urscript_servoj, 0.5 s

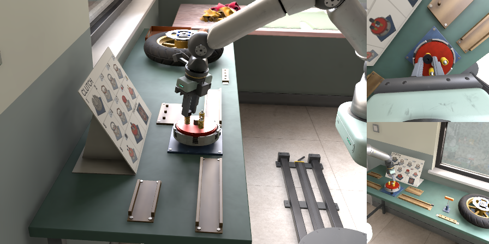R joints -35 43 -32 86 17 49 41, 641 107 110, 14 -13 -98, -64 -77 1, 24. Torso joints 487. Base. Camera 586 1380 700, 5 -90 -44, -100 -6 2
servoj([-0.6036, 0.7569, -0.5643, 1.5045, 0.2917, 0.8626, 0.7133])
rq_move(199)
set_torso([0.487])
set_base([0.000, 0.000, 0.0000])

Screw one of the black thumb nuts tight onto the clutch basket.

servoj([-0.6724, 0.9559, -0.8001, 1.2690, 0.4763, 1.2084, 1.6957])
rq_move(213)
